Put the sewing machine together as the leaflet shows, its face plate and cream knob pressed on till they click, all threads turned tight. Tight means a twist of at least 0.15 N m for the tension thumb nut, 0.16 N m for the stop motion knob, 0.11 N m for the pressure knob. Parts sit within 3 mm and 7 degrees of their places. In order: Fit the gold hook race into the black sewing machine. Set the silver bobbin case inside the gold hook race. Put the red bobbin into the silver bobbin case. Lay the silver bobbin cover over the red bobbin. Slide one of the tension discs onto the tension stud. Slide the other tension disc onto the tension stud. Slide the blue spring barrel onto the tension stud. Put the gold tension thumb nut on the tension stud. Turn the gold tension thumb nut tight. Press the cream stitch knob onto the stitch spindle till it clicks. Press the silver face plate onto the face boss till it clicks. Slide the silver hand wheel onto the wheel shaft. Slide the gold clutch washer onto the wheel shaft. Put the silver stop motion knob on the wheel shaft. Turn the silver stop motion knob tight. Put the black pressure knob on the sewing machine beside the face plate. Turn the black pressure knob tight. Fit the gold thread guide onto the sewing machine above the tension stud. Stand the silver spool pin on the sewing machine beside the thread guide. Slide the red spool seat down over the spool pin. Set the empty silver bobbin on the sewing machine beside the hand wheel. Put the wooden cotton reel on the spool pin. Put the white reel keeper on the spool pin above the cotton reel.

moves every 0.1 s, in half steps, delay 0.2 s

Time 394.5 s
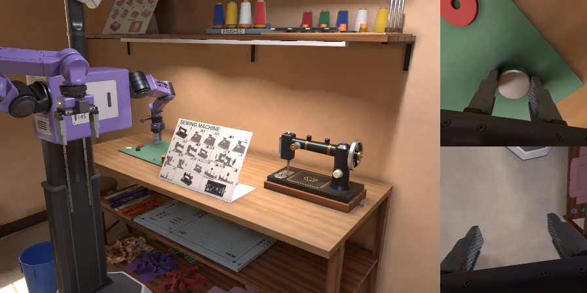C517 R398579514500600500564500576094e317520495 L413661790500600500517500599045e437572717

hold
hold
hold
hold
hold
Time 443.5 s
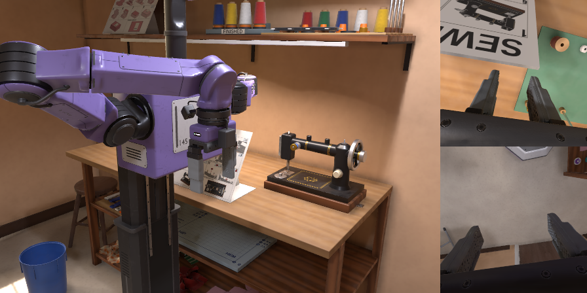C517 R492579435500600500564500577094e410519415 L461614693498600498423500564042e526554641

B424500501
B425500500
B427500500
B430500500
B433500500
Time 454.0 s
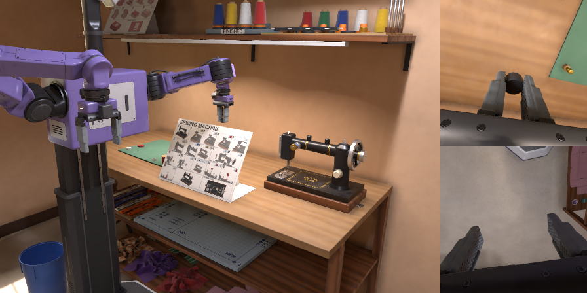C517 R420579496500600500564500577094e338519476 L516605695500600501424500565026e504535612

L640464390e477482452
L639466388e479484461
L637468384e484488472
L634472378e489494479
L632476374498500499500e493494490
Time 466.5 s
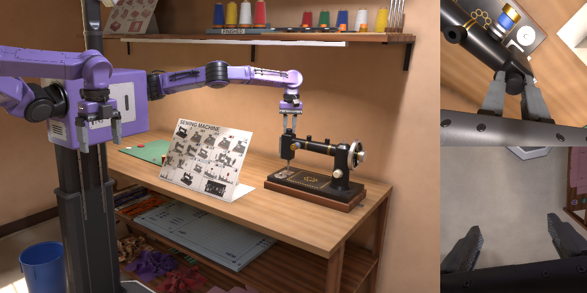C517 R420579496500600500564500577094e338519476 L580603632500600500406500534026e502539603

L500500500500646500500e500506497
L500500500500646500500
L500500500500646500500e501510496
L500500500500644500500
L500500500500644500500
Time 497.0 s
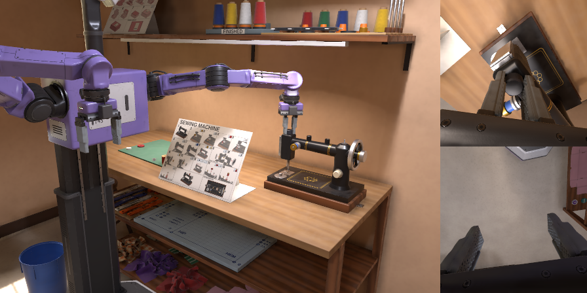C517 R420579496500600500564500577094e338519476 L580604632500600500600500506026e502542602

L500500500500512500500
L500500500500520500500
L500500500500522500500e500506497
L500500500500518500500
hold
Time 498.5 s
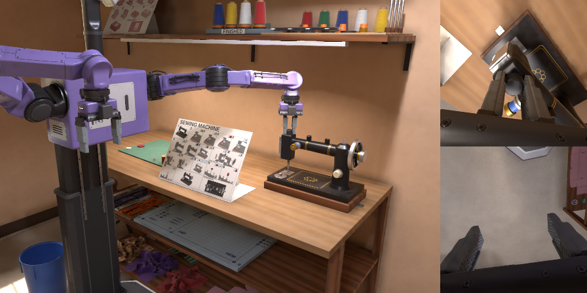C517 R420579496500600500564500577094e338519476 L580604632500600500600500495039e502543602

hold
L499494502
L499484502
L495470506500498500500
L486456515500494500500
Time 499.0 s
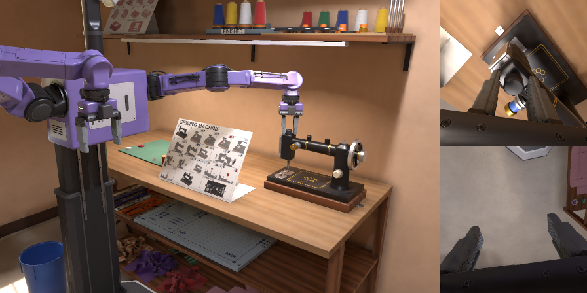C517 R420579496500600500564500577094e338519476 L580604632500600500600500493039e502542602

L464454538500484500500
L433464567500472500500e478468473
L404482595500460500500e477476467
L384496615500450500500e479486469
L374506625500446500497e488488483
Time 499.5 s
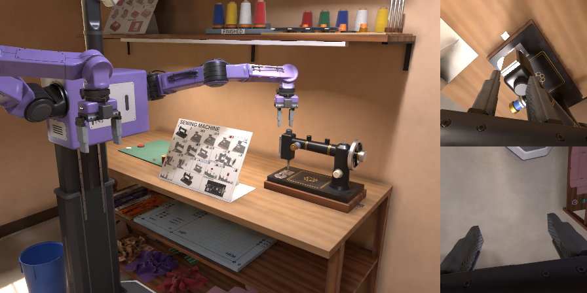C517 R420579496500600500564500577094e338519476 L572597640500600500600500505039e499537599

L368512633500442500500e495492496
L365518636499440502496e506498512
L367524637500438503500e515502527
L367528637500438503500e522508540
L369534634502438501500e527510554
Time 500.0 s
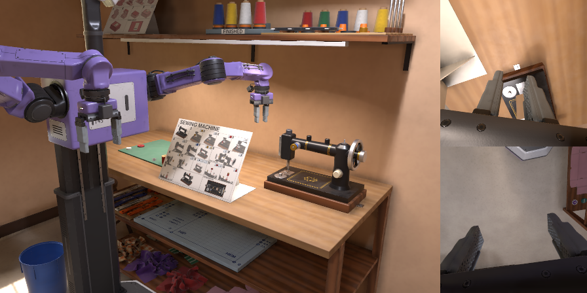C517 R420579496500600500564500577094e338519476 L545599668501600499589500546032e498535598

L372538634502438501500e531516564
L375542631502438501500e533518578
L376546632502436501500e533520591
L376552632502434501500e531522607
L376558632502434501500e527528619
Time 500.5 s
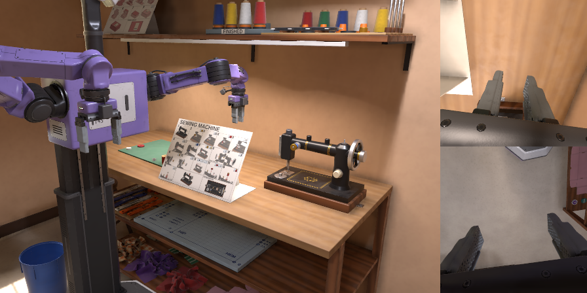C517 R420579496500600500564500577094e338519476 L523606691500600500566500575032e504537611

L376566632500432500500e521534630
L379572631500432500500e512540638
L380578630500430500500
L384582628502432501500
L391584623502432501500
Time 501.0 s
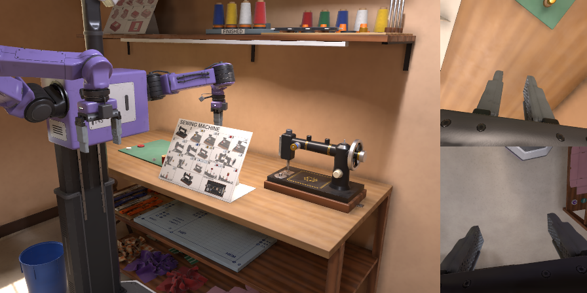C517 R420579496500600500564500577094e338519476 L498621719500600499521501598032e508543636

L404578608502440501500
L425564584503452500500e469534600
L452544556503468500500
L474524531503482500500
hold
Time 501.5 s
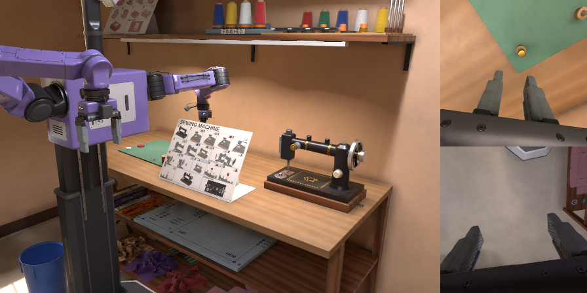C517 R420579496500600500564500577094e338519476 L482633736500600499488501599032e503550660

hold
hold
hold
L498510499500498500500
L497522498500496500500
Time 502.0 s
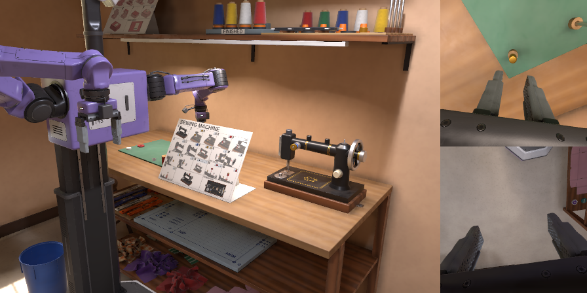C517 R420579496500600500564500577094e338519476 L481634738500600500485500599032e502551662

L492542497498492499500
L489560494500490500500
L489568494500490500500
L489566494500492500500
L494550498
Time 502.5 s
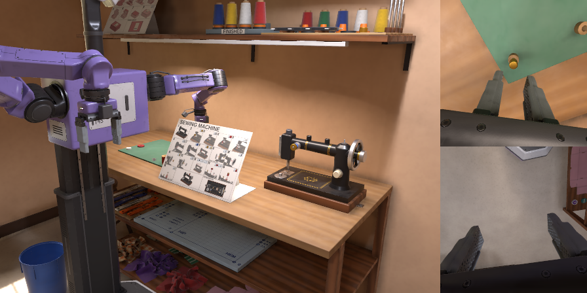C517 R420579496500600500564500577094e338519476 L480642737500600500480500598032e501552664

L497536498
L498518499500498500500
hold
hold
hold
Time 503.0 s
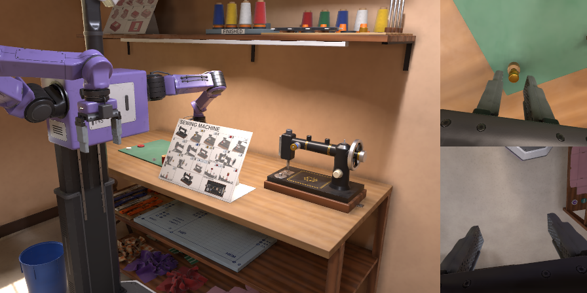C517 R420579496500600500564500577094e338519476 L479649737500600500478500598032e500554667

L500500500
hold
hold
hold
L500500500
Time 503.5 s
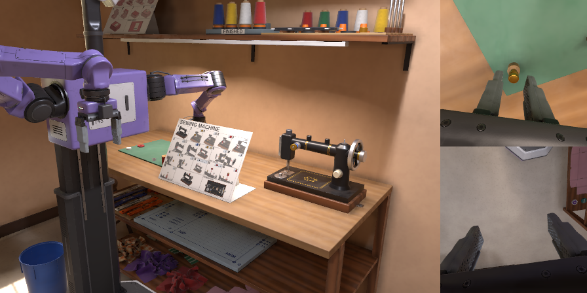C517 R420579496500600500564500577094e338519476 L479649737500600500478500597032e500554667

L500502500
L500506500
L500512500
L500520500
L500528500502500501500
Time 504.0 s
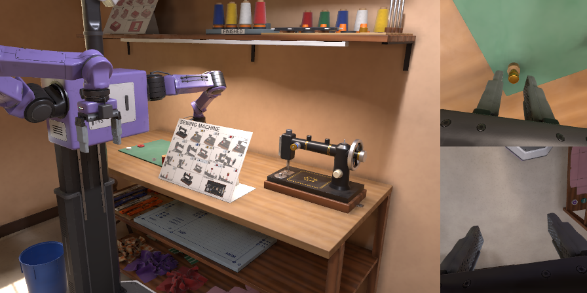C517 R420579496500600500564500577094e338519476 L479651737500600500478500597032e500554667

L500528500
L498524499
L498516499
L498508499
hold
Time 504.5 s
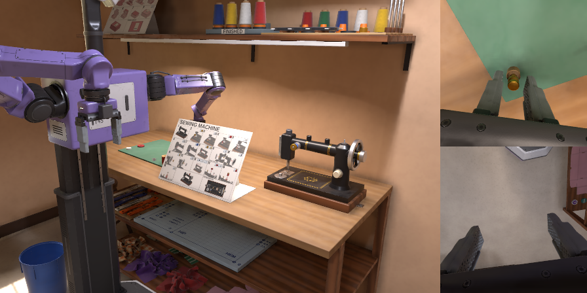C517 R420579496500600500564500577094e338519476 L479655737500600500478500597032e499555669

L500500500500500500468
hold
hold
hold
hold
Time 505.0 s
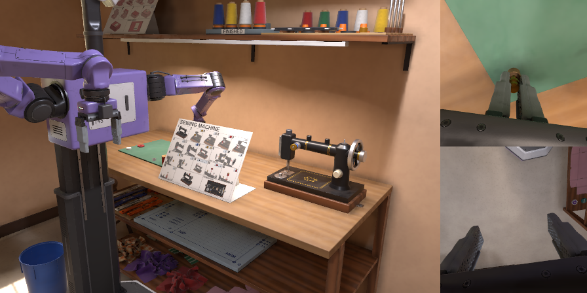C517 R420579496500600500564500577094e338519476 L479655737500600500478500597014e499555669

hold
hold
hold
hold
hold
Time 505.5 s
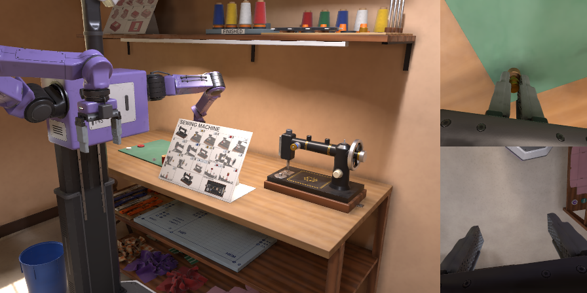C517 R420579496500600500564500577094e338519476 L479655737500600500478500597014e499555669

L500492500
L500482500
L501464498
L505446494500504500500e516490472
L521430476500514500500e526486449
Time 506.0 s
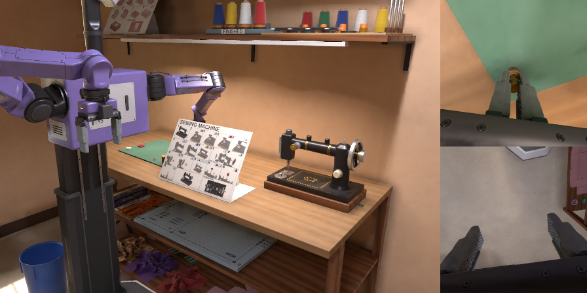C517 R420579496500600500564500577094e338519476 L479653737500600500478500597014e499555668

L539422452500528500500
L567424423500546500500
L589428397500560500500
L603430380500570500500e534462354
L609432372497574500500e522460350
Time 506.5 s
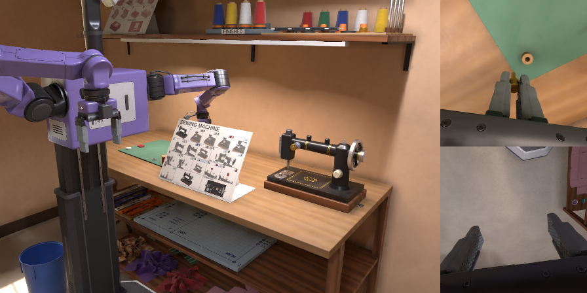C517 R420579496500600500564500577094e338519476 L489638725500600501502499600014e506550652

L610432370497576500500e509462350
L610434370497576500500e496464354
L610434370498576499500e484462359
L611434371500578500500e474462367
L613434370500578500500e467466379
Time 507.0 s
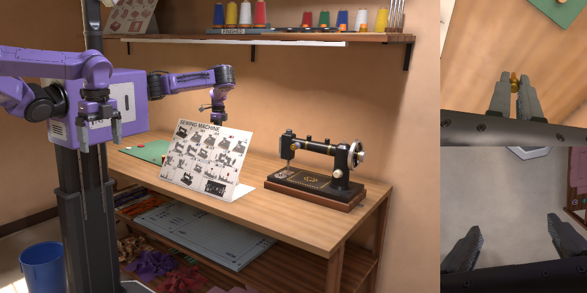C517 R420579496500600500564500577094e338519476 L508626703500600501546499589014e508543623

L613434370499578502500e461468390
L611434368497576500500e459470403
L610434370497576500500e458472417
L610432370498576499500e458474427
L611432371500576500500e463476444
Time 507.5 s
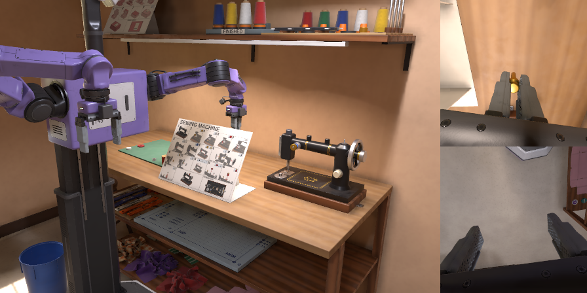C517 R420579496500600500564500577094e338519476 L530614677500600500584500554014e501537602

L611432371500576500500e465476453
L611434371500576500500e471480465
L610434370498576499500e479480479
L610434370498576499500e487482490
L607434373498574499500e496486502
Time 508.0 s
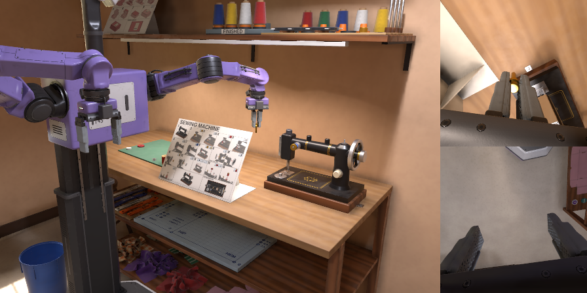C517 R420579496500600500564500577094e338519476 L554599650500600500600500501014e494533593

L603438380498570499500
L584448401498558499500
L563462427498544499500
L537476458
L519488479
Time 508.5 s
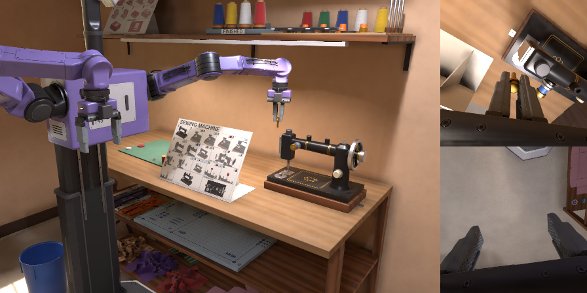C517 R420579496500600500564500577094e338519476 L570589630500600500593500463014e494530594

L506494492500504500500
L501498498500502500500
L500500500
hold
hold
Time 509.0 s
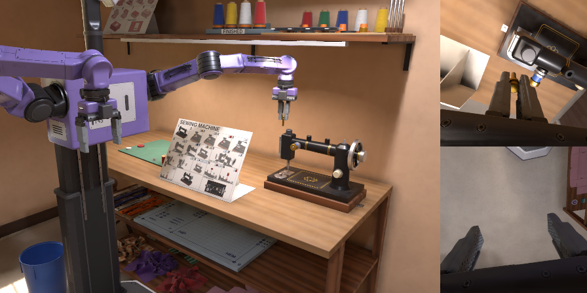C517 R420579496500600500564500577094e338519476 L572588628500600500590500457014e495530596

hold
B508500500
B523500500
B539500500
B549500500
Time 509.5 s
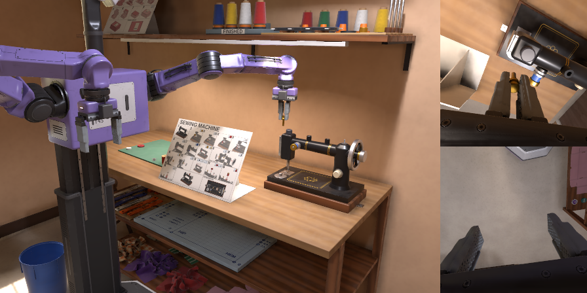C517 R423578493501600499564500577094e341519473 L575587626501600499591499457014e498530593

B550500500
B543500500
B528500500
hold
hold
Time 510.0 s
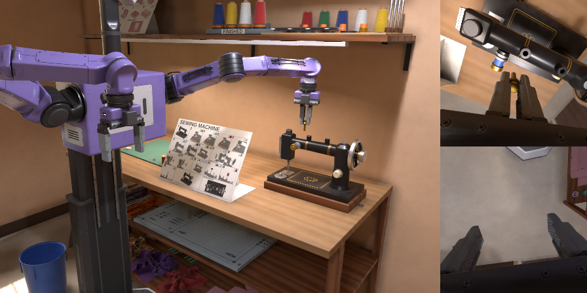C517 R441580478499600501564500577094e358519459 L594589610499600501590501457014e515530579

hold
hold
hold
hold
hold
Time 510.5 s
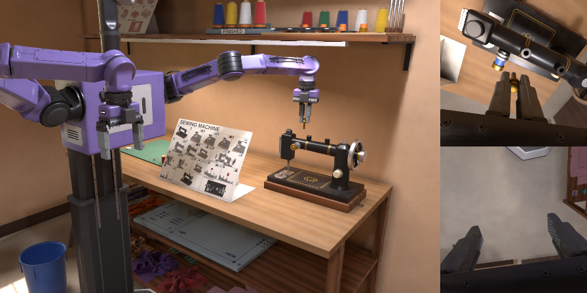C517 R439579479500600500564500577094e358519459 L592588612500600500591500458014e515530579

hold
hold
hold
hold
L511502506
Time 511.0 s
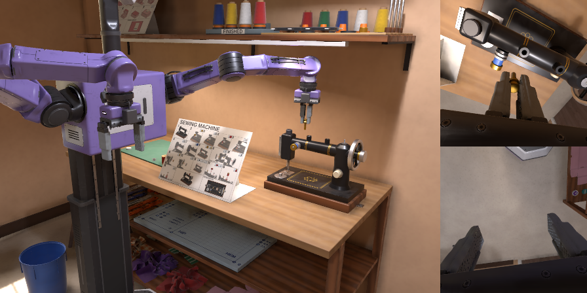C517 R439579479500600500564500577094e358519459 L592588612500600500591500457014e515530579

L517502513
L526508525
L532516530
L532526527
L525530519
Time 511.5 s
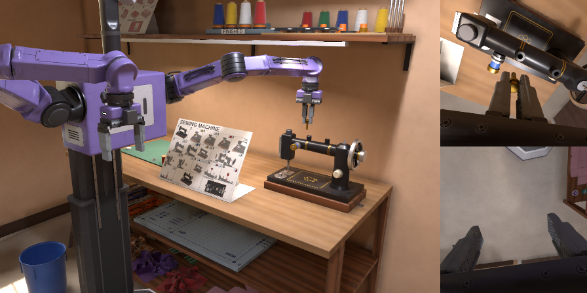C517 R439579479500600500564500577094e358519459 L595589614500600500590500457014e518531583

L514528511503500500500
L506520505
L502512501
hold
hold
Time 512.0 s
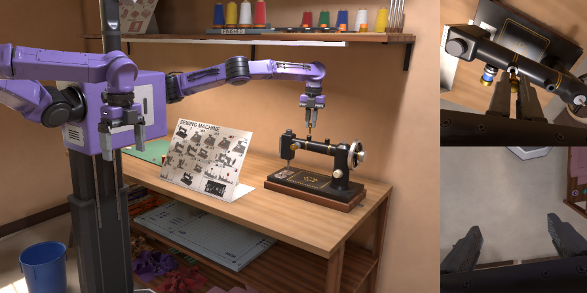C517 R440579479500600500564500577094e358519459 L599594617500600501590501457014e520534587

hold
hold
hold
hold
hold
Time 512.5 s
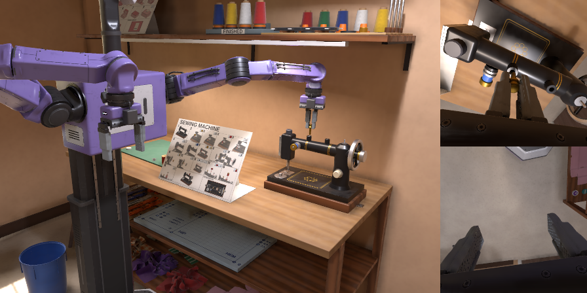C517 R440579479500600500564500577094e358519459 L599594617500600501590501457014e520534587

L497502500498502499500
L496504502
L496506502
L497508500
L499510502
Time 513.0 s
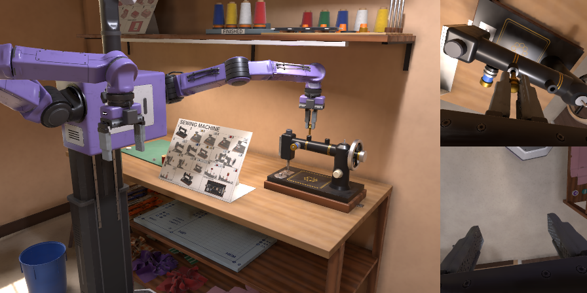C517 R440579479500600500564500577094e358519459 L598595617500600500590500457014e520534586

L500510500
L500510500
L500512500
L500512500
L500514500e504512498
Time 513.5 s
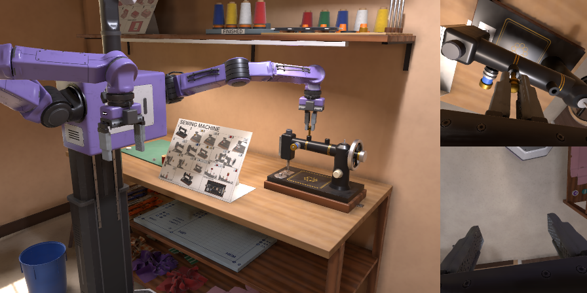C517 R440579479500600500564500577094e358519459 L598597617500600500590500457014e520535586

L500514500e504512498
L499512502e504510498
Le502508497
L500504500
hold
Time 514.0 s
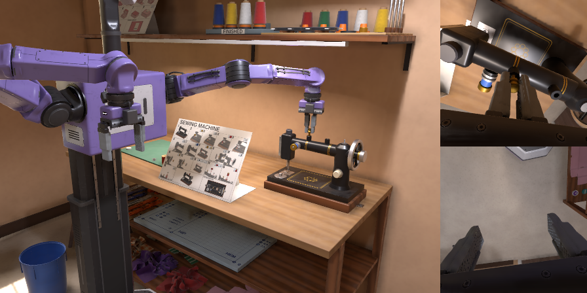C517 R440579479500600500564500577094e358519459 L598599617500600500590500457014e520537585

hold
hold
hold
hold
L498500499499500502514
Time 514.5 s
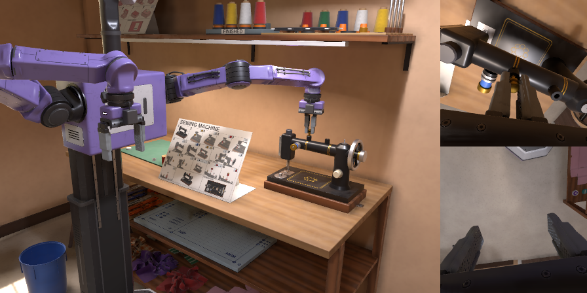C517 R440579479500600500564500577094e358519459 L598600617500600500590500457014e521537585

hold
hold
L499500502500500500500
L499498502
L499490502
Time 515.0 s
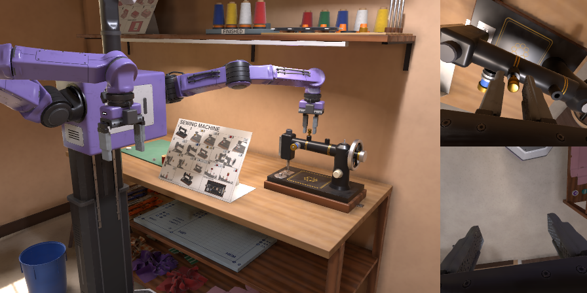C517 R440579479500600500564500577094e358519459 L598600617500600500590500457028e521537586

L499478502
L497464508500498500500
L490454520500494500500
L474462551500488500500
L457476586500478500500e497478508
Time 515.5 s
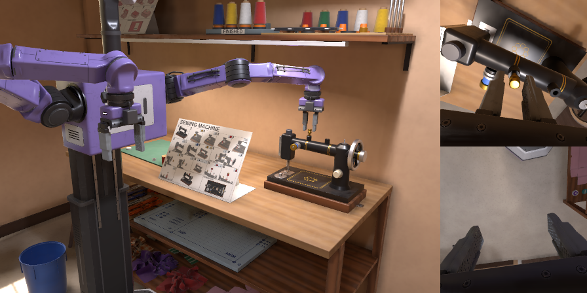C517 R440579479500600500564500577094e358519459 L598595618500600500590500457028e520535586

L439498619500470500500e500488510
L427512641500464500500e505494519
L419522655500460500500e511500529
L412526657500458500500e515500539
L408526656502458501500e517504546
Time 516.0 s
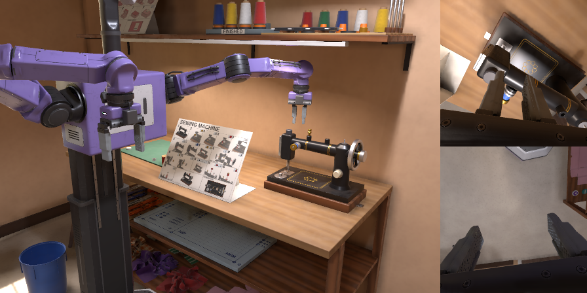C517 R440579479500600500564500577094e358519459 L587594639500600500597500475028e520532589

L405528654502458501497e519506555
L401528649502458501500e519508560
L400530647502458501500e519510567
L396530645502458501500e518512575
L392532644502456501500e517516583
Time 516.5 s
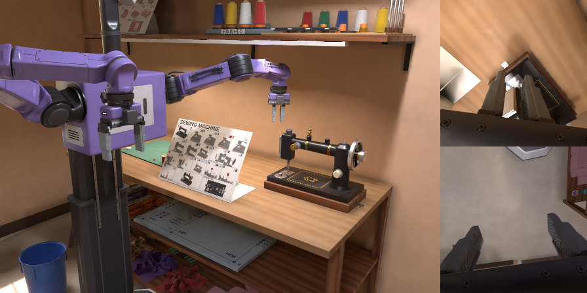C517 R440579479500600500564500577094e358519459 L567600672500600500600500506025e524532599

L387532640500456500500e513518588
L383534640500454500497e508518594
L378534636500454500500e503520601
L376536632502454501500e498522604
L373536629502454501500e490522608
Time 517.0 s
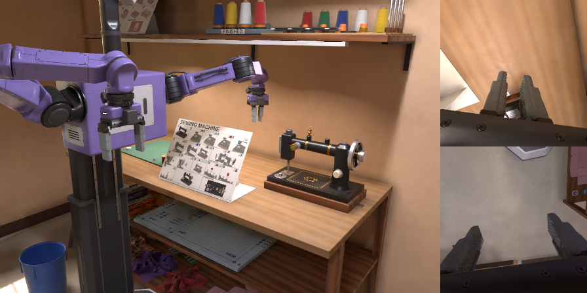C517 R440579479500600500564500577094e358519459 L547606696500600499594500533022e526535617

L372538624502454501500e483526611
L367540620502454501500e475528615
L366540616503454500500e468532614
L362540611501454498500e459532612
L360540607501454498500e451540613
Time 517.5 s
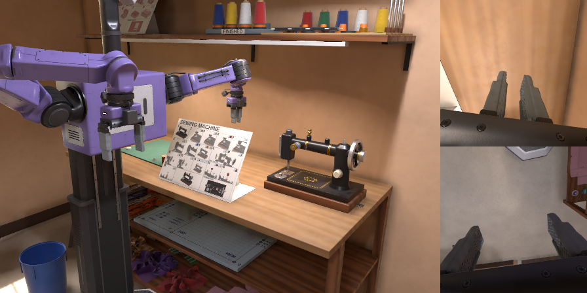C517 R440579479500600500564500577094e358519459 L523613721499600499580501560022e523540639

L356542602500454500500e442540609
L355542598502454501500
L351542592502454501500
L349544588502454501500
L345544583502454501500
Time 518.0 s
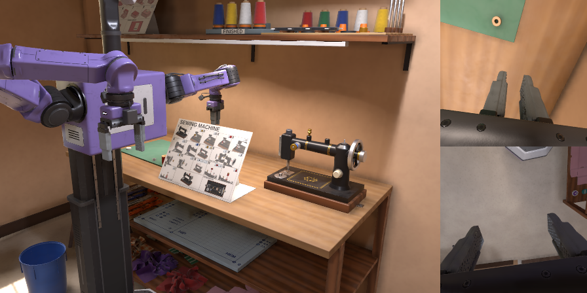C517 R440579479500600500564500577094e358519459 L495621741500600499557501582022e512548661

L344546579502454501500
L344546575503456500500
L349542568503458500500
L375534555503466500500
L407524539501474498500
